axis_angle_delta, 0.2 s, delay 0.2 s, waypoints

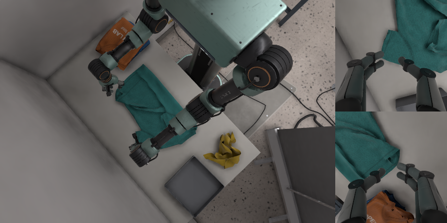R 443 -188 115, 4 15 -99, 84 -54 -5, 25, tips 0 -21 146, 12 21 146, -12 20 146. L 540 121 109, -3 -18 -98, -93 38 -4, 31, tips 0 24 146, 12 -24 147, -12 -24 147. Base. Camera 415 177 1322, -7 -7 -99, -74 68 0

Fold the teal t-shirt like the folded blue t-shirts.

right position: 1.8 -0.1 1.0; rotation: -0.10 -0.49 -0.87 9.4; gripper: 2.5; thumb: 0.0 0.0 0.0; index: 0.0 0.0 0.0; middle: 0.0 0.0 0.0
left position: 1.6 -1.5 1.0; rotation: -0.07 -0.03 -1.00 13.4; gripper: 3.1; thumb: 0.0 0.0 0.0; index: 0.0 0.0 0.0; middle: 0.0 0.0 0.0
base: -0.1 0.0 0.0
